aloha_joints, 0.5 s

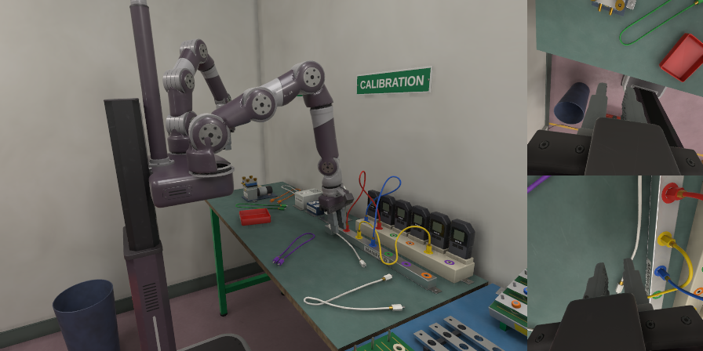R joints 9 64 -10 118 -145 0 41, 459 -254 97, 16 -3 -99, 98 9 15, 23. L joints 42 1 30 110 0 38 -36, 295 396 304, 0 0 -100, 10 -99 0, 23. Torso joints 820. Base. Camera -150 -1020 533, 40 88 -25, 91 -42 -5
[0.729, 0.021, 0.532, 1.923, 0.006, 0.662, -0.632, 0.24, 0.162, 1.115, -0.181, 2.052, -2.539, 0.006, 0.722, 0.24, 0.820, 0.000, 0.000, 0.000]

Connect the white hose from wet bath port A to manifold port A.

[0.727, 0.024, 0.531, 1.920, 0.006, 0.664, -0.630, 0.24, 0.000, 1.158, -0.182, 2.072, -1.672, 0.534, 0.114, 0.24, 0.820, 0.000, 0.000, 0.000]
